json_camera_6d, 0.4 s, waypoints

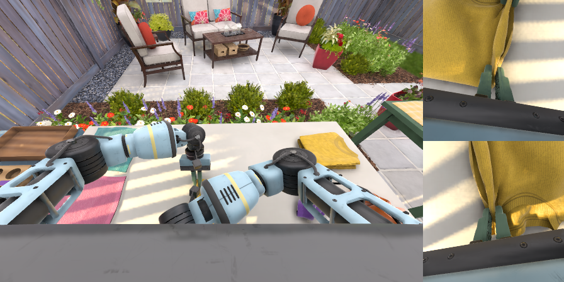R -60 279 489, 4 47 88, 100 -4 -3, 9. L -56 171 577, 4 94 33, -100 3 5, 8. Base. Head 0 52. Camera 1363, 0 -62 -78
{"right": {"position": [-0.060, 0.279, 0.489], "rotation": [-0.017, -0.881, 0.474, 0.999, -0.036, -0.031], "gripper": 0.009}, "left": {"position": [-0.056, 0.171, 0.577], "rotation": [-0.039, 0.335, -0.942, -0.998, 0.029, 0.052], "gripper": 0.008}, "base": [0.000, 0.000, 0.000], "head": [-0.001, 0.899]}

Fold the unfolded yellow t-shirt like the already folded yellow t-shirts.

{"right": {"position": [-0.044, 0.259, 0.465], "rotation": [-0.012, -0.881, 0.472, 1.000, -0.017, -0.006], "gripper": 0.006}, "left": {"position": [-0.041, 0.152, 0.553], "rotation": [-0.021, 0.339, -0.940, -1.000, 0.008, 0.025], "gripper": 0.006}, "base": [0.000, 0.000, 0.000], "head": [0.001, 0.898]}
